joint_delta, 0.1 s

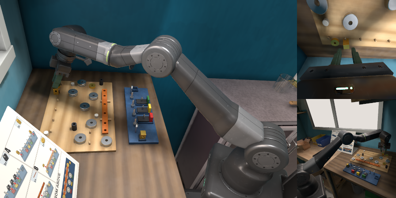R joints 0 72 20 15 72 -44, 876 -10 922, 28 25 -93, -66 75 0, 31. Torso joints 443. Base. Camera 335 555 1509, 18 -75 -64, -92 -36 17

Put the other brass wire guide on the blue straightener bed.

R501505492501505495500 B500500500
